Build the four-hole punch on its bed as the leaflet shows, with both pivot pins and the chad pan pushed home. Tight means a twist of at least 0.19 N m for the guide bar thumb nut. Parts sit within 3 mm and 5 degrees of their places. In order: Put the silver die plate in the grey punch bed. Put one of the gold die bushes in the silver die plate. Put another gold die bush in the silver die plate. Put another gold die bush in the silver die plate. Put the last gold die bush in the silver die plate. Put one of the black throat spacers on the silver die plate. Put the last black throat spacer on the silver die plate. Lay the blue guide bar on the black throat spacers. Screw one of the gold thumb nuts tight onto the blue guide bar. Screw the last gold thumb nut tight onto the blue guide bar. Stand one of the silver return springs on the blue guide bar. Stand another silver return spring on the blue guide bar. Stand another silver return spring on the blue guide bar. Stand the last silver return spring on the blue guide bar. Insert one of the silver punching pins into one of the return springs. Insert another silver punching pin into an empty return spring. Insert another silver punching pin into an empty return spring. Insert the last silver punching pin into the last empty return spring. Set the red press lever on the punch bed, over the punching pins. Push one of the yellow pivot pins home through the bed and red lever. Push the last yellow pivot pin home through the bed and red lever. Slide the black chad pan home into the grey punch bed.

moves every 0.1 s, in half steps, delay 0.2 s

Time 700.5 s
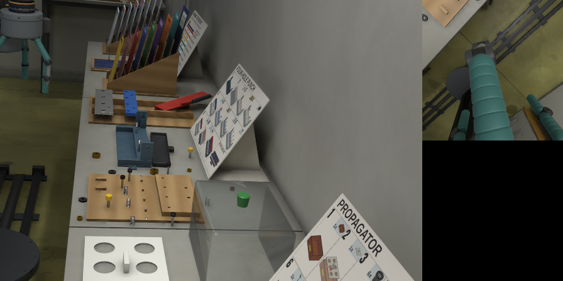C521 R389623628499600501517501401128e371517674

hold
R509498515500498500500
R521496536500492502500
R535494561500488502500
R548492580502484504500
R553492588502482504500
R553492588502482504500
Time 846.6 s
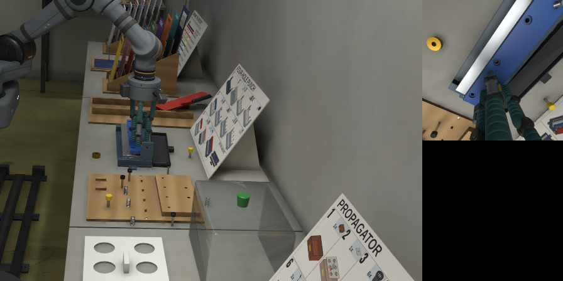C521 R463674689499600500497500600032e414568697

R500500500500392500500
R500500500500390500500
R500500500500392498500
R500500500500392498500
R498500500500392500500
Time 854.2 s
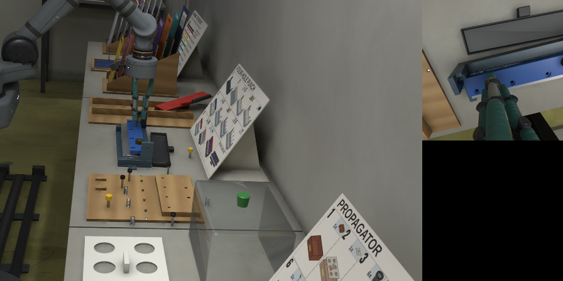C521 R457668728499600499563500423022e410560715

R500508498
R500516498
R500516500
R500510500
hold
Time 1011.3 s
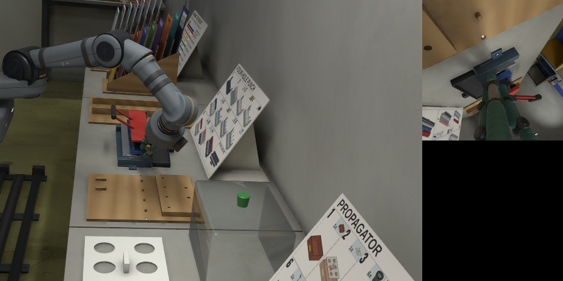C521 R472673666470568567414511450019e447591636

R500500504500500500506
R500500502
hold
hold
hold
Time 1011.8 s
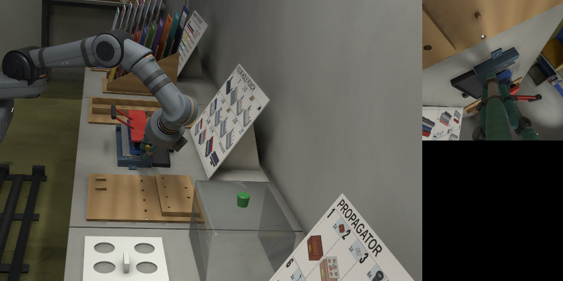C521 R472673666470568567414511450024e447591636

R500500502
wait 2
R505482482
R510462469
R513438485492504499500
R514428521484506501515
R518454556476510500500
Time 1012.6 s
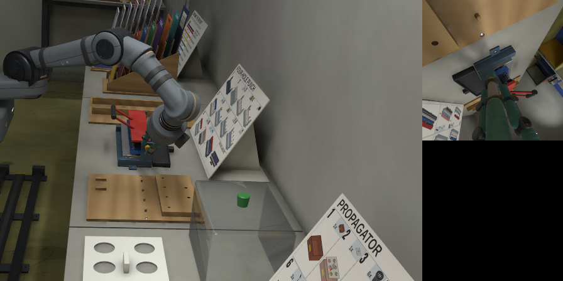C521 R473668662470569566414510450025e447589634

R525492568470512500500
R531512569466514499500
R531516567466516499500
R529516568466516499500
R529516568466514497500e493514584
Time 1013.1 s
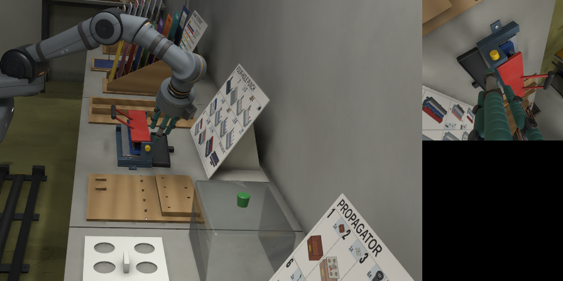C521 R480661677477584549409499459040e442580651

R529518568466514497500
R527518570466516499500
R529516568464516497500
R529516564466516497500
R522516550476512498500
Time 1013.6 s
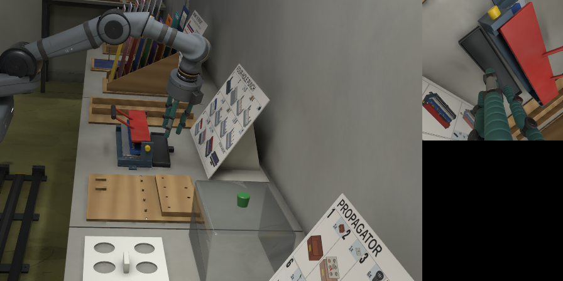C521 R487666696482596522404488474040e442584673

R517516533484508499500
R514514525486506499500
R512514527486504499500e526566522
R508520525490504499500e525576514
R503536516494504500500
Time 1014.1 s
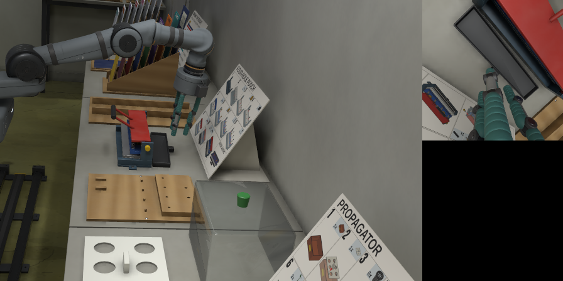C521 R493670708485599501402485486040e449600687

R500544506e497526512
R498526504
R500508502
hold
hold
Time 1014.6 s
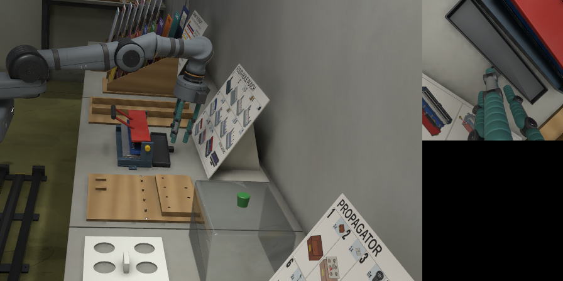C521 R492677711485599498402484488040e450607689

hold
hold
hold
R500498500
hold
hold
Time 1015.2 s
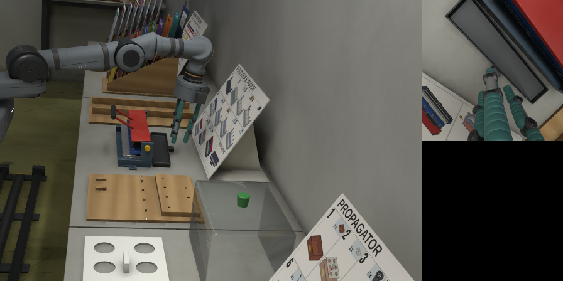C521 R493677710485599498402485488040e449607689

R500520496
R499540492498502498500
R498542494
R496530500498500498482
R498516496
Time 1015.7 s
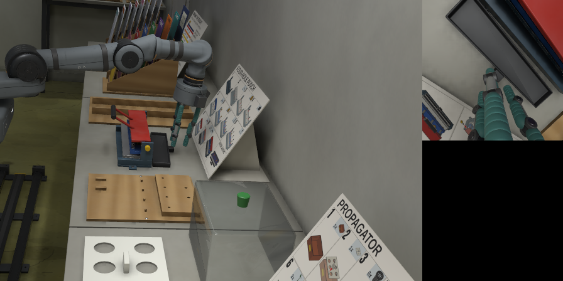C521 R492683709485599498402485489040e448610691

R496506498
hold
hold
hold
hold
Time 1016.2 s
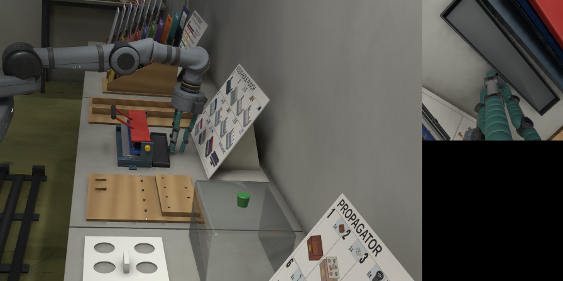C521 R492686709486599497402486489029e446610692

hold
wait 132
R500474498
R500444498
R498416500500500500504
R498406498500500502490
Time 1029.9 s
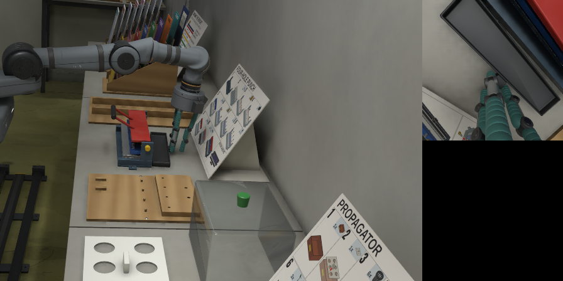C521 R492684709486599497402486489029e446609691

R501410482500500502500
R505426464
R504458454
R504488454500500502504
R502500470
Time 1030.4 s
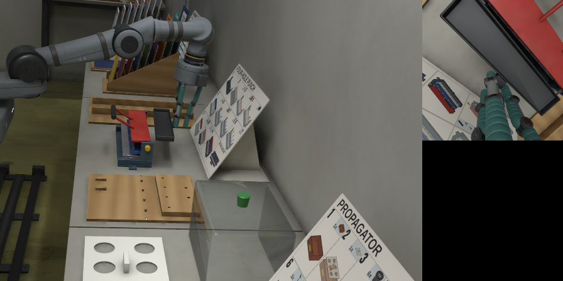C521 R493660704487599497402487489028e448594684

hold
R498500498500500500490
hold
hold
hold
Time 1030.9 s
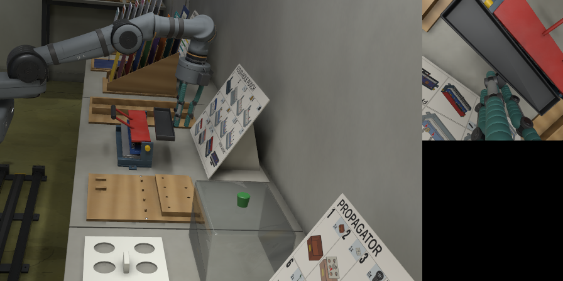C521 R493660699486599497402486489029e448592683

R500500502500500500504
hold
hold
R500500498500500500490
hold
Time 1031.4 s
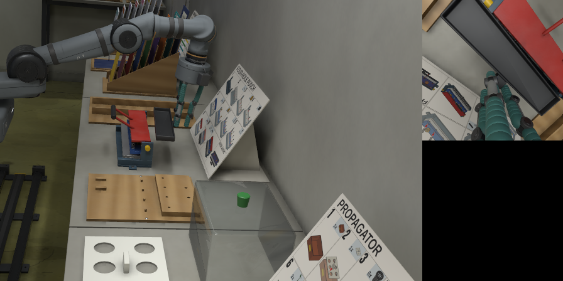C521 R494660699486599498402486489029e448592683

hold
hold
B500501500
B500503500
B500504500
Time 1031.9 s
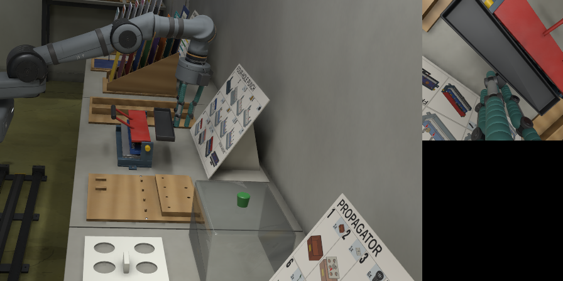C521 R494660699486599498402486489029e448592683

R498498502500500500504 B500505500
B500507500
B500508500
R500500500500500500490 B500509500
B500509500
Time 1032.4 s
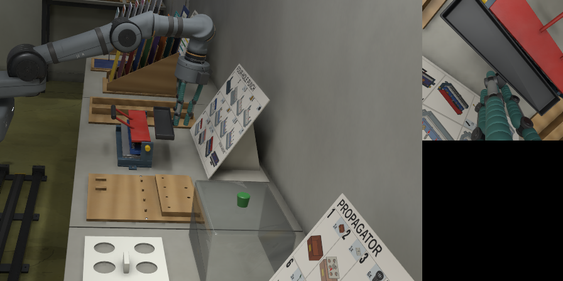C521 R493659702486599498402486489029e447592686

B500510500
B500510500
R500500500498500502504 B500510500
B500510500
R500500498500500500500 B500509500
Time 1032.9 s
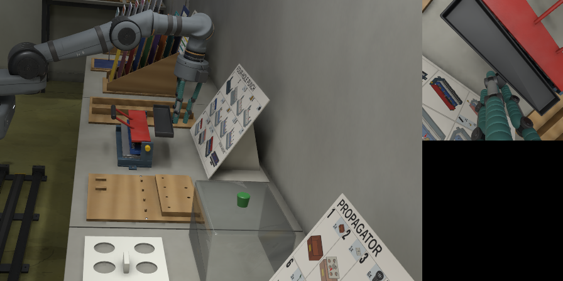C521 R492659708486599497402486489029e446592691

R498500500502500500490 B500508500
B500507500
B500505500
R500500500 B500504500
R500498500500500500504
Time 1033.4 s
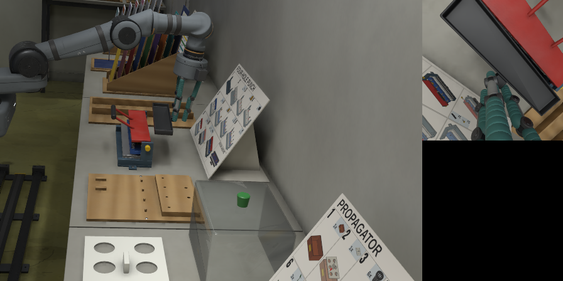C521 R491660712486599497402486489028e446592695

hold
B500501500
R500500498500500500490 B500503500
B500504500
R498500502 B500506500
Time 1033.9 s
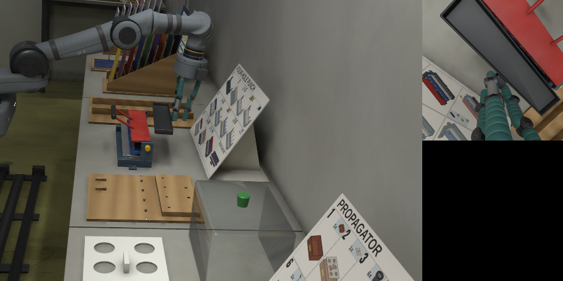C521 R491659712486599498402486489029e446592696

B500507500
R498500500500500500504 B500508500
B500509501
B500510500
R500500500500500500490 B500510500
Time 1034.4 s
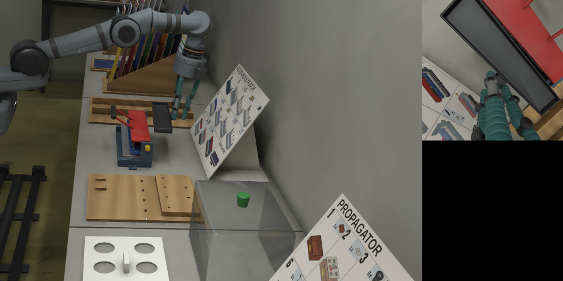C521 R490660717486599498402486489029e444592701

B500510500
B500510500
R500498500 B500509500
R500498500500500500504 B500509500
B500508500
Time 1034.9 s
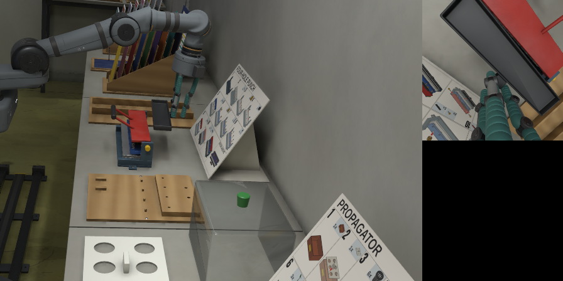C521 R490660722486599498402486489028e444592705

B500507500
R498500500500500502490 B500505500
B500503500
B500502500
hold
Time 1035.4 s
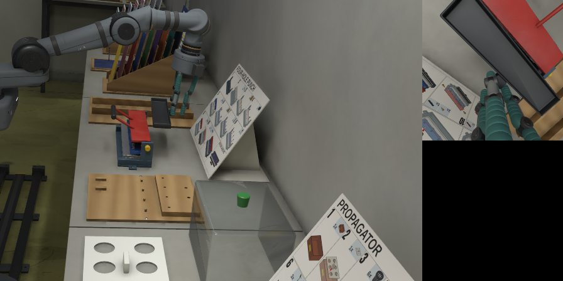C521 R489660725486599497402486489028e443592709

R500500500500500500504 B500501500
R500500500 B500503500
B500505500
R500498502500500500490 B500506500
B500507500
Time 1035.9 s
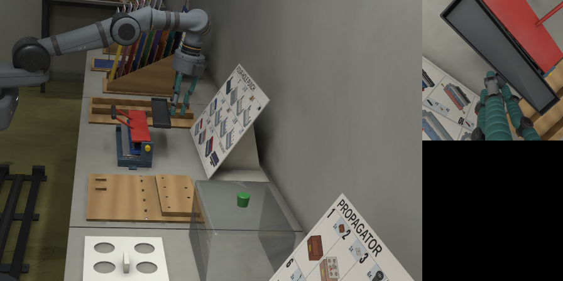C521 R489660726486599498402486489029e443592710

R500500498 B500508500
B500509500
R498500500500500500504 B500510500
B500510500
B500510500
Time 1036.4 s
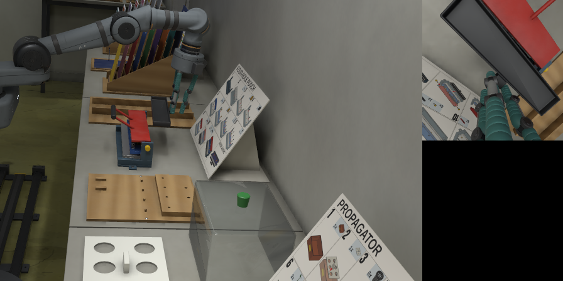C521 R488660731486599498402486489028e443592714

R500500502500500500490 B500510500
B500509500
B500509501
B500508501
R498498500500500500504 B500507500
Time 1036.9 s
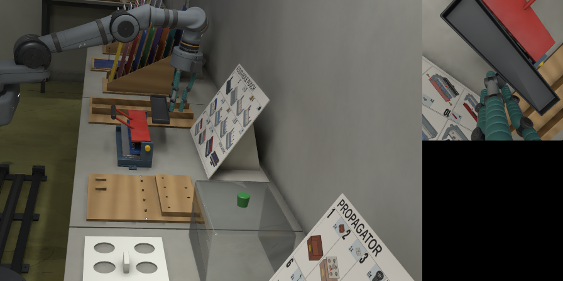C521 R487660736486599498402486489028e441592719

B500505500
R500500498 B500503500
R500500498500500500490 B500502500
hold
B500501500
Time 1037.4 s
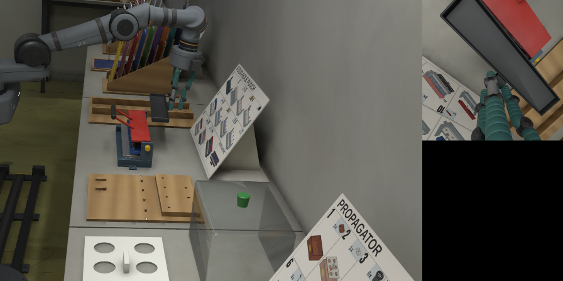C521 R487660739486599497402486489029e440592723

B500502500
R500500500500500502504
R500500500
R500500498500500500500
R500498498500500500490
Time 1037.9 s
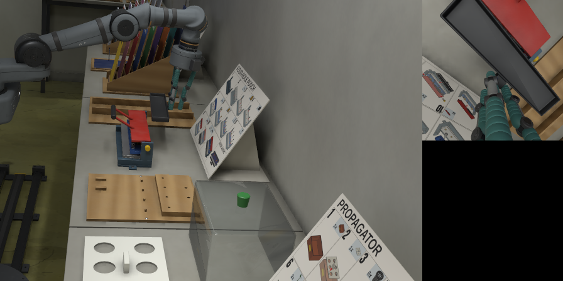C521 R486660740486599497402486488029e441592723

hold
hold
hold
R498500500500500500504
hold
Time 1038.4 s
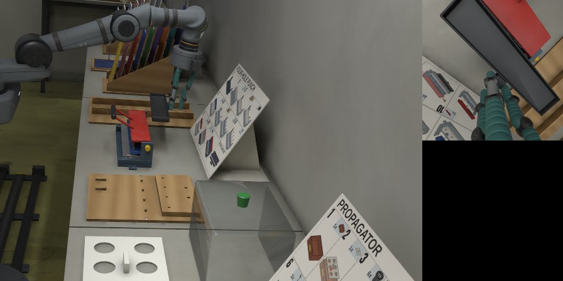C521 R487659740486599497402486489028e441592723

hold
R500500498500500500490
hold
hold
R500500500
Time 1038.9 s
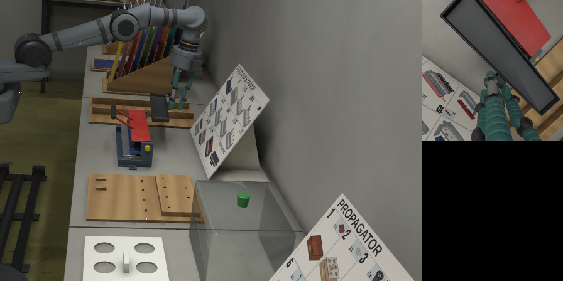C521 R486660740486599497402486488029e441592723

R500500500500500500504
hold
hold
R500500500500500500490
hold
hold
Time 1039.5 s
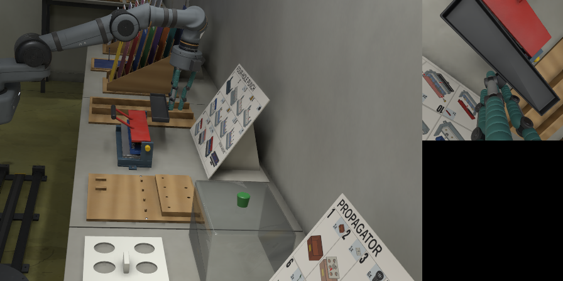C521 R487660740486599497402486488029e441592723

hold
hold
R498498500500500500504
hold
hold
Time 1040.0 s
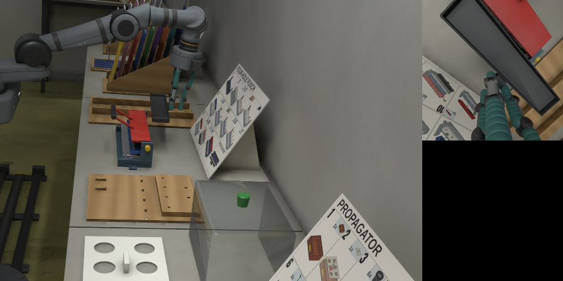C521 R487660740486599497402486488028e441592723

R500500500500500500490
hold
hold
hold
R498500500500500502504
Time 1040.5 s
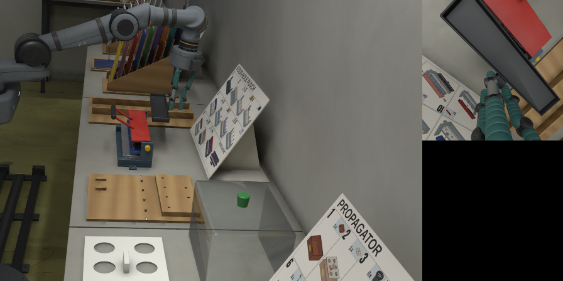C521 R487660740487599497402486488028e440592723

hold
R500500500500500500500
R500500498500500500490
hold
R500498500
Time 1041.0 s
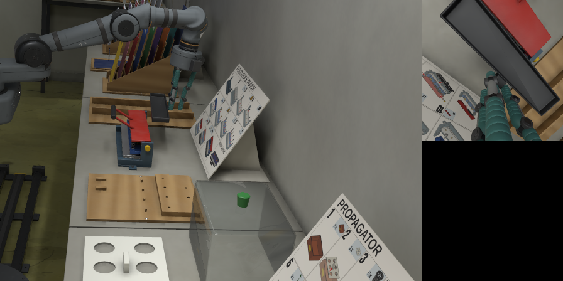C521 R486660740486599497402486488029e441592723

R498480500500498500500
R496452498500496500504
R487446493502486498500
R475462486504472498500
R467478487504464498490
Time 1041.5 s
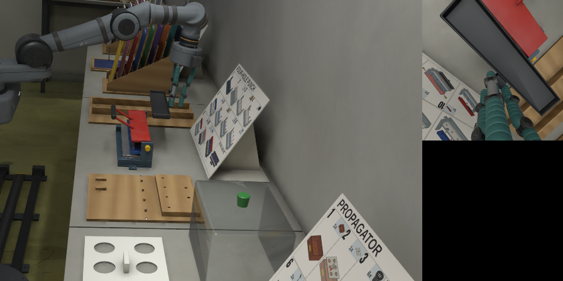C521 R486653739487599497402487485029e440587722

R467488485502462498500
R469496482502464498500
R469496482502464498500
R467496483502464498500
R467496483502464500504
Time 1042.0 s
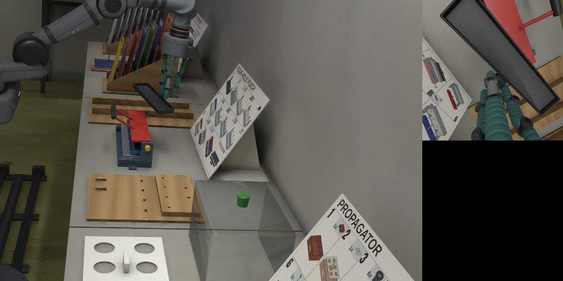C521 R478649735490599498412490453028e427572721

R469496484502462500500
R471496484502462498500
R469496484502464498490
R467496483502464498500
R469496484502464500500
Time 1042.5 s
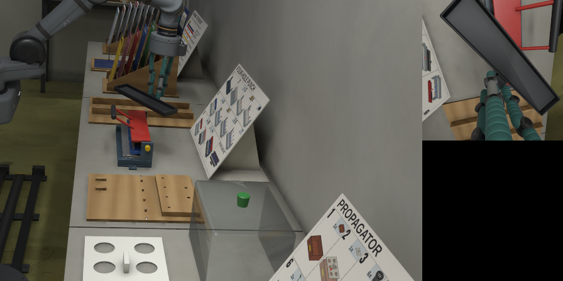C521 R470648731493600498434494425029e417562719

R471496484502464500500
R471496484500464498504
R469496484500464498500
R469496484500464498500
R469496484500462500490
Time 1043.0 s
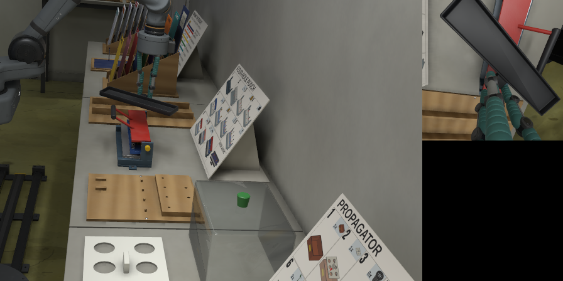C521 R462647727496600498461497408029e409557717

R469496484500462500500
R469496484500464498500e466488497
R469496484500464498500
R469496486500464498504
R471498484498464498500
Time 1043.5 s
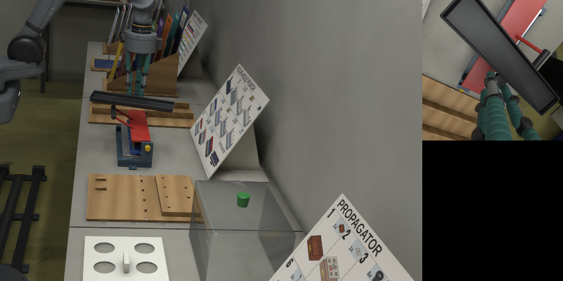C521 R454646722499600498496498400028e399552715

R471498482498464500500
R469496484498462500490
R469496486500462498500
R469496484498464498500
R469496484498464498500
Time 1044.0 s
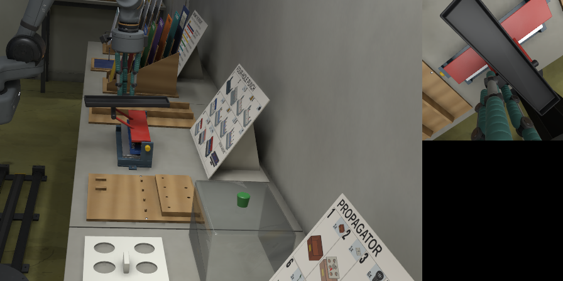C521 R445645717502600499535498406029e388547712

R469496484498464498504
R469496484498464500500
R469496484496464500500
R471498484496462498490
R471496484498462498500
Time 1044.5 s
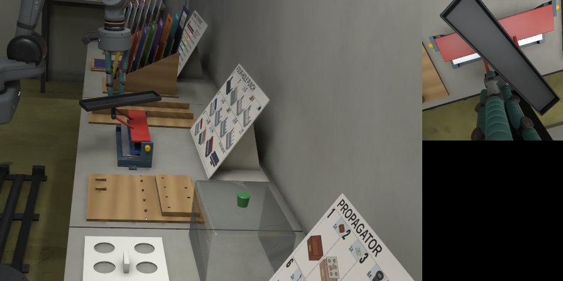C521 R436644713505600499565496424029e378545709

R469496484498464498500
R469496484496464498500
R469498484496462498504e462500503
R469498484496464498500e463502511
R469496486496464498500e463502515
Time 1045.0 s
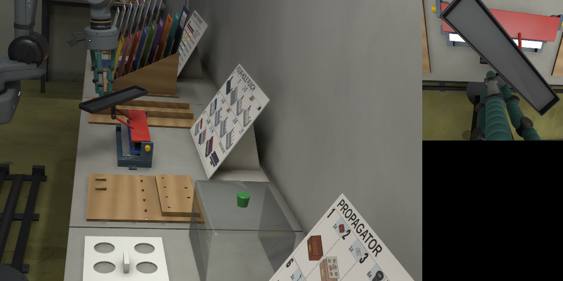C521 R429643709508600500586493449028e369545707

R469496484494462498490e465502517
R469496484494462498500e464504519
R471496484494464498500e466504521
R469496484494464498500e470504524
R469510484494464498504e478502524
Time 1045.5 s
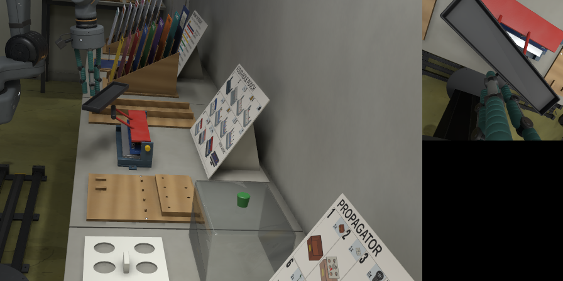C521 R420643704511599501598489486028e356546712

R471530484494464498500e490500519
R481558488496474500500e519494510
R492586493498488500490e556490496
R498602496
R498606498
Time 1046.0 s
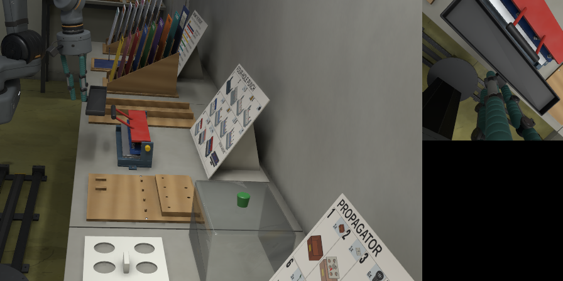C521 R413652700513599502598487515029e360545715

R510600499498500498500e583530468
R526592502498500498504e580554472
R540570505e561552485
R550540508e542538497
R540514507500500498490
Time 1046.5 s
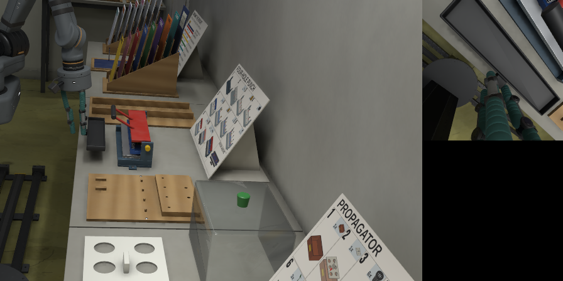C521 R416679700512599502598488516029e383554708

hold
hold
R500498502
hold
R502500500500500500504
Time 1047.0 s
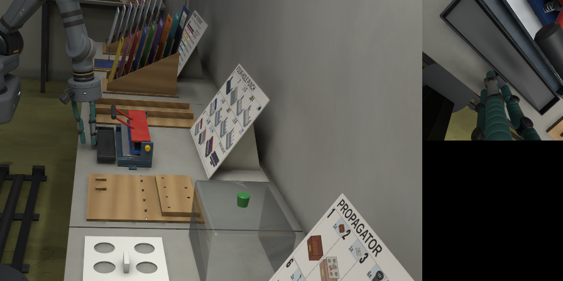C521 R422683701513599501598487516028e386557708

R500500500
hold
R500500500500500500490
R500500500
hold
hold
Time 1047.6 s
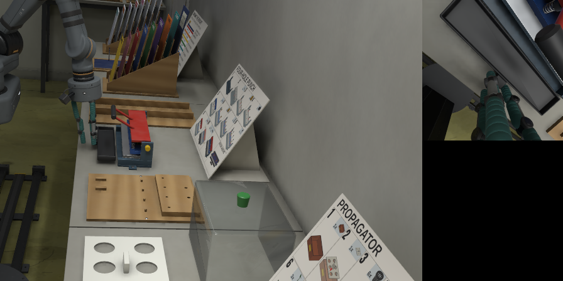C521 R422683701513599501598487516029e386557708

R500498500500500498504
hold
R500500502500500496500
R502500502502502496490
R502500502502500496500
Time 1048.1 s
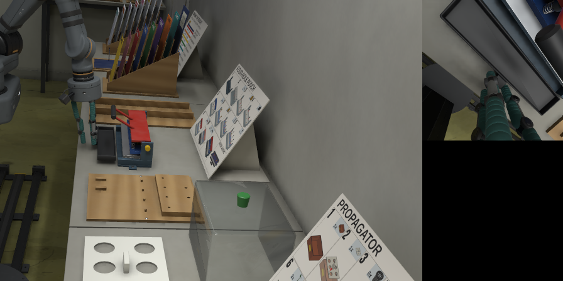C521 R422683701514599501598486517029e385557708

R502500502500500496500
R502500502500500496500
R502500502500502496504
R504500502502502496500
R506500502
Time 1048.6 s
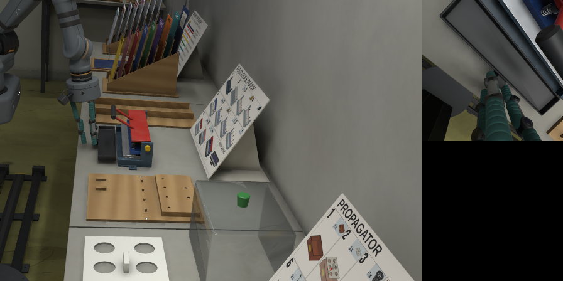C521 R423683702517598503597483516028e383558708

R508500503500500500490
R510500501
R510498501500498502500
R510498501500498504500
R510498501498498504504
